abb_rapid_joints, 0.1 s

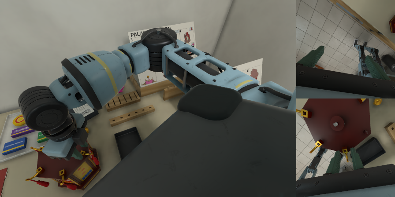R joints 108 20 -95 109 88 -85 49, 398 -31 975, 0 0 -100, 64 -77 0, 28. L joints 130 90 -82 132 -69 112 -134, 279 403 1147, 0 0 -100, 0 -100 0, 110. Torso joints 473. Base. Head -45 46. Camera 125 -57 1394, 49 -49 -72, -71 -71 0
T_ROB_R: MoveAbsJ [107.7,19.8,-95.5,108.5,88.4,-84.8,49.3], vmax, fine, tool0;
T_ROB_R: g_MoveTo 27.5;
T_ROB_L: MoveAbsJ [130.3,89.9,-82.3,131.8,-68.9,112.2,-133.9], vmax, fine, tool0;
T_ROB_L: g_MoveTo 110.0;
Set_torso [473.4];
Set_base [0.0,0.0,0.0];
Set_head [-45.0,46.3];

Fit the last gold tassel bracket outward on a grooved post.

T_ROB_R: MoveAbsJ [109.4,23.0,-93.7,111.0,90.5,-86.6,50.0], vmax, fine, tool0;
T_ROB_L: MoveAbsJ [130.3,89.8,-82.3,131.9,-68.9,112.2,-133.7], vmax, fine, tool0;
